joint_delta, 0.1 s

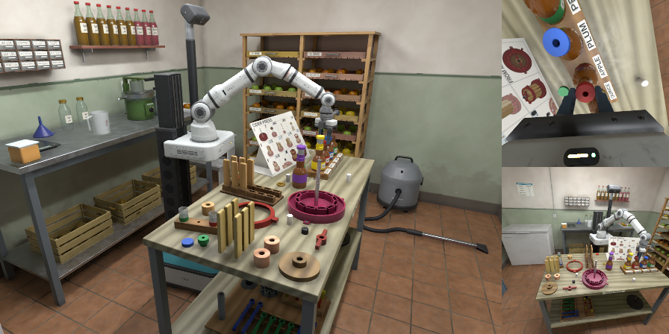R joints -12 49 73 0 58 130, 707 140 160, 0 0 -100, 88 -47 0, 36. Torso joints 519. Base. Camera 899 -1568 647, -32 88 -35, 94 34 0

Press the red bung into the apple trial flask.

R500504495499505501512 B500500500
